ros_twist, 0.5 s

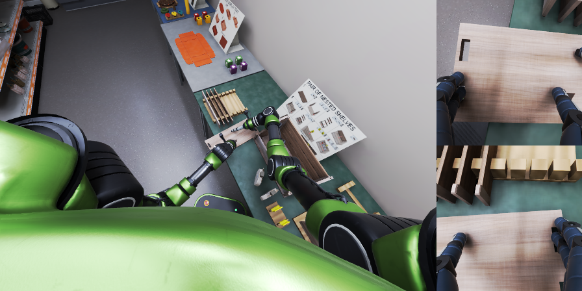R 651 -26 24, 34 39 -85, 72 -70 -3, 124, tips 0 -72 146, 12 71 147, -12 68 148. L 475 64 23, 36 28 -89, 67 -74 4, 125, tips 0 72 146, 12 -71 146, -12 -69 147. Base. Camera 89 13 861, 41 9 -91, 21 -98 0

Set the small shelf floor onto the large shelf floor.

right_twist: {linear: {x: 0.007, y: 0.005, z: 0.040}, angular: {x: 0.00, y: 0.00, z: 0.00}}
right_gripper: {position: 0.126}
right_thumb: {thumb_x: 0.000, thumb_y: 0.000, thumb_z: 0.000}
right_index: {index_x: 0.000, index_y: 0.000, index_z: 0.000}
right_middle: {middle_x: 0.000, middle_y: 0.005, middle_z: -0.002}
left_twist: {linear: {x: 0.007, y: 0.007, z: 0.039}, angular: {x: 0.00, y: 0.00, z: 0.00}}
left_gripper: {position: 0.126}
left_thumb: {thumb_x: 0.000, thumb_y: 0.000, thumb_z: 0.000}
left_index: {index_x: 0.000, index_y: 0.000, index_z: 0.000}
left_middle: {middle_x: 0.000, middle_y: -0.004, middle_z: -0.001}
cmd_vel: {linear: {x: 0.000, y: 0.000}, angular: {z: 0.000}}
